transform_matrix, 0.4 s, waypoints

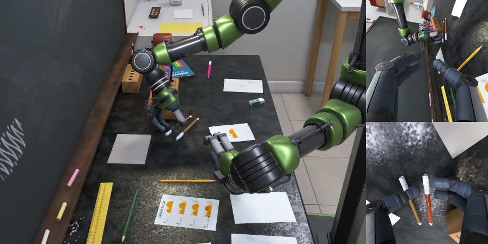R 534 -23 8, -8 4 -100, 88 -47 -9, 20, tips 0 -19 130, 12 18 131, -12 18 131. L 376 262 159, 46 -87 -15, -13 10 -99, 22, tips 0 20 146, 12 -19 147, -12 -18 146. Base. Camera 326 1044 734, 13 -83 -54, -99 -14 -2
right matrix: 0.471 0.879 -0.076 0.534 0.882 -0.469 0.040 -0.023 -0.001 -0.086 -0.996 0.008; gripper: 0.020; thumb: 0.000 -0.019 0.130; index: 0.012 0.018 0.131; middle: -0.012 0.018 0.131
left matrix: -0.876 -0.135 0.463 0.376 -0.477 0.099 -0.873 0.262 0.072 -0.986 -0.151 0.159; gripper: 0.022; thumb: 0.000 0.020 0.146; index: 0.012 -0.019 0.147; middle: -0.012 -0.018 0.146
base: 0.000 0.000 0.000

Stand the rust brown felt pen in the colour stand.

right matrix: 0.470 0.878 -0.086 0.534 0.882 -0.469 0.041 -0.023 -0.004 -0.095 -0.995 -0.004; gripper: 0.019; thumb: 0.000 -0.019 0.129; index: 0.012 0.018 0.130
left matrix: -0.880 -0.134 0.455 0.377 -0.469 0.101 -0.877 0.263 0.072 -0.986 -0.151 0.159; gripper: 0.021; thumb: 0.000 0.019 0.146; middle: -0.012 -0.019 0.146
base: 0.000 0.001 0.000
